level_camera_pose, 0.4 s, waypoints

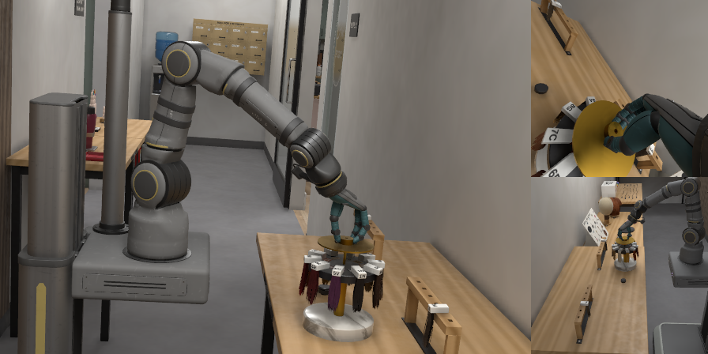R 201 395 1426, 0 100 0, 94 0 33, 21, tips 13 21 104, 17 55 105, 3 55 105. Base. Camera 594, 2 19 98, 100 -8 0
R550599606500600500594500533021t500500500i500500500m500500500 B500500500

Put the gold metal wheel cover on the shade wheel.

R550600607500600500595500533007t501516496i500490497m500493498
